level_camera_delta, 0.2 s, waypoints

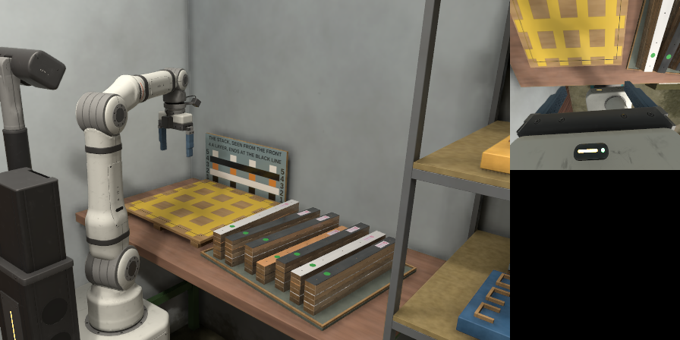R -245 388 1443, 0 100 0, 79 0 -61, 110. Base. Camera 694, 1 30 95, 100 -2 0

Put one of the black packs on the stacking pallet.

R500500499 B553500525
